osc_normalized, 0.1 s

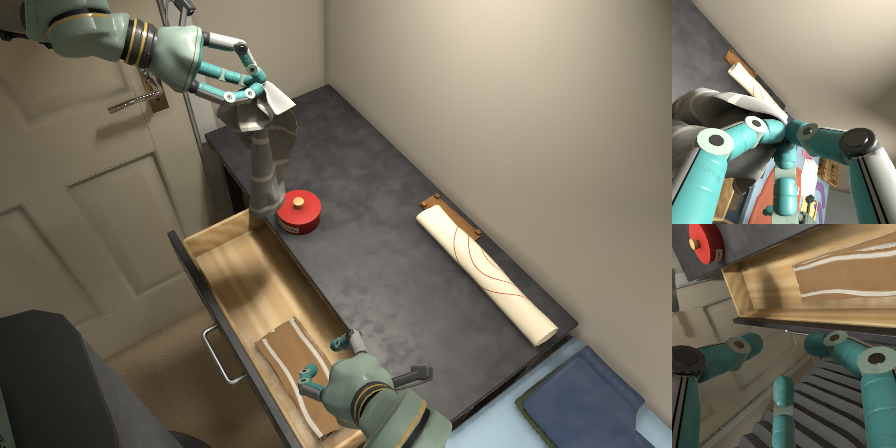R 491 -128 1020, 6 68 -73, -69 -50 -52, 39, tips 0 -28 147, 23 14 147, -24 14 147. L 579 220 1266, 80 -34 -48, 50 -5 86, 1, tips 0 10 145, 8 -3 144, -7 -3 144. Base. Camera 336 -356 1732, 34 50 -80, 84 -55 2

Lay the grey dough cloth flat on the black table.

[-0.001, -0.006, 0.001, 0.052, 0.061, -0.066, 0.45, 0.000, 0.000, 0.000, 0.000, 0.000, 0.000, 0.000, 0.000, 0.000, -0.037, -0.067, -0.001, -0.037, 0.031, -0.018, 1.00, 0.000, 0.000, 0.000, 0.000, 0.000, 0.000, 0.000, 0.000, 0.000, 0.000, 0.000, 0.000]
